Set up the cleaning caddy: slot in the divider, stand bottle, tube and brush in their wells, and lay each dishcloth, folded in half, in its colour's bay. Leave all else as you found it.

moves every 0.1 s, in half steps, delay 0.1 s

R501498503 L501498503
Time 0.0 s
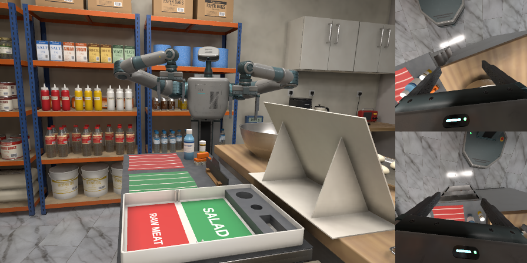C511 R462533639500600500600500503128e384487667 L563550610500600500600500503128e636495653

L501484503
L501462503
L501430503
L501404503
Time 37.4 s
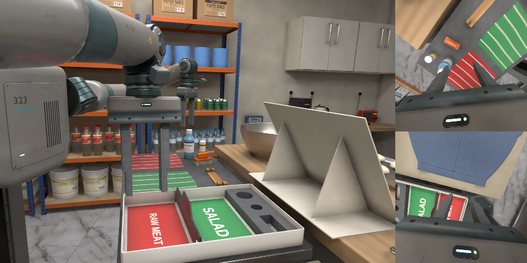C511 R476554366504599489407499464052e449492295 L488554560500600499457499410075e416518588

R442476373514492504500 L512508599503514499500
R445476377514492504500 L506506571503510499500
R452480394511494505500 L504502541
R463484418509496504500 L502500523
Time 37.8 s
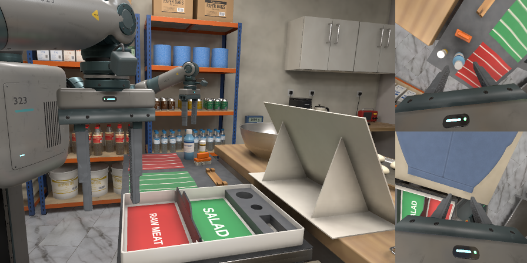C511 R466550345502600498408500460057e426496276 L490555576500600499450499413075e413521589

R477490451 L502498511503502499500
R489494476502498501503
R496498492 L499498502
hold
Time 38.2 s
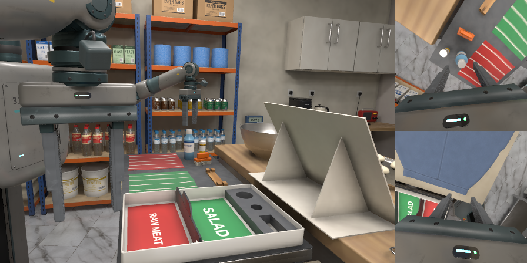C511 R463548337500600501409501458060e414499269 L491556579500600500449500414075e413521589

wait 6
R498500499
hold
hold
L497524498
L498552496
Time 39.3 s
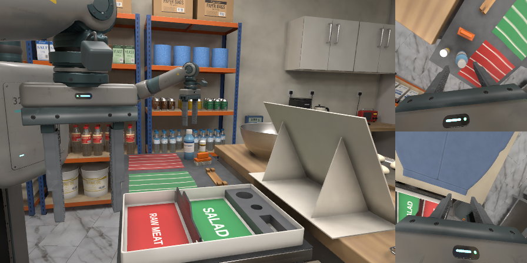C511 R463549337500600501409500458060e415499269 L491556579500600500449500414075e413521589

L496588495
L496606495e474528502
L496608495e477528502
L497598498e480522501
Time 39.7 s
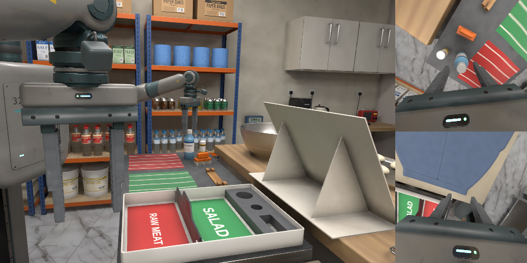C511 R463549337500600501409500458060e415500269 L491568578499600500449500414075e410524589

L498574499e486518500
L497554498e490508501
L498530499
hold
